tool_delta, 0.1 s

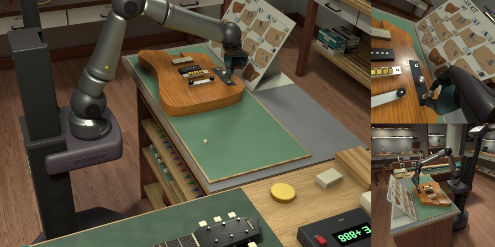R 188 878 1554, -1 100 0, 37 0 93, 7, tips 15 31 124, 16 61 125, 7 45 63, -10 42 56, -22 41 51. Base. Camera 1831, 1 58 81, 100 -2 0

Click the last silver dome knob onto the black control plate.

R501499504500500500493t500507498i501493498m500500500r500500500l501499501 B500500500
